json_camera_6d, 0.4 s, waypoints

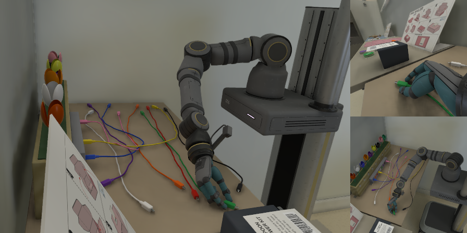R 114 193 704, 59 79 -15, -52 24 -82, 9, tips 13 24 104, 13 55 106, 5 37 62. Base. Camera 413, 10 -94 -33
{"arm": {"position": [0.114, 0.193, 0.704], "rotation": [0.615, -0.564, -0.551, -0.519, 0.236, -0.822], "gripper": 0.009, "thumb": [0.013, 0.024, 0.104], "index": [0.013, 0.055, 0.106], "middle": [0.005, 0.037, 0.062]}, "base": [0.000, 0.000, 0.000]}

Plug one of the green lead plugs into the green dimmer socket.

{"arm": {"position": [0.114, 0.194, 0.704], "rotation": [0.615, -0.564, -0.551, -0.519, 0.236, -0.821], "gripper": 0.000, "thumb": [0.012, 0.031, 0.104], "index": [0.014, 0.043, 0.106], "middle": [0.005, 0.037, 0.061]}, "base": [0.000, 0.000, 0.000]}
